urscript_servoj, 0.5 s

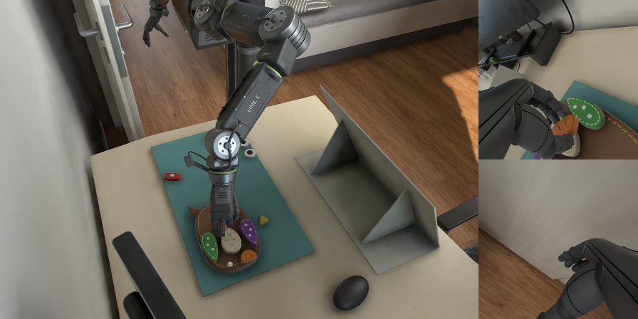R joints 82 128 -132 131 50 -31 19, 160 -427 688, -28 2 -96, 96 -1 -28, 81, tips 13 -10 103, 18 89 104, 3 90 105, -11 90 102, -24 88 86. L joints 45 117 -81 93 68 -37 73, 246 729 834, 0 -1 -100, -32 -95 1, 20, tips 12 -23 104, 20 -55 106, 5 -56 105, -8 -36 48, -18 -35 43. Torso joints 613. Base. Camera 371 1176 1571, -25 -63 -74, -93 36 0
servoj([1.4248, 2.2291, -2.3035, 2.2787, 0.8810, -0.5397, 0.3279]) # right
rq_move(0) # right
set_thumb([0.013, -0.010, 0.103]) # right
set_index([0.018, 0.089, 0.104]) # right
set_middle([0.003, 0.090, 0.105]) # right
set_ring([-0.011, 0.090, 0.102]) # right
set_little([-0.024, 0.088, 0.086]) # right
servoj([0.7842, 2.0395, -1.4142, 1.6160, 1.1938, -0.6487, 1.2660]) # left
rq_move(193) # left
set_thumb([0.012, -0.023, 0.104]) # left
set_index([0.020, -0.055, 0.106]) # left
set_middle([0.005, -0.056, 0.105]) # left
set_ring([-0.008, -0.036, 0.048]) # left
set_little([-0.018, -0.035, 0.043]) # left
set_torso([0.613])
set_base([0.000, 0.000, 0.0000])

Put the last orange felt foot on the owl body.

servoj([1.4243, 2.2289, -2.3036, 2.2781, 0.8818, -0.5387, 0.3272]) # right
servoj([0.7651, 1.7862, -1.2934, 1.1676, 1.2385, -0.9162, 1.3703]) # left
rq_move(237) # left
set_thumb([0.013, -0.027, 0.103]) # left
set_index([0.019, -0.054, 0.105]) # left
set_middle([0.006, -0.054, 0.104]) # left
set_ring([-0.008, -0.035, 0.049]) # left
set_little([-0.018, -0.034, 0.045]) # left
set_base([0.000, 0.000, 0.0001])
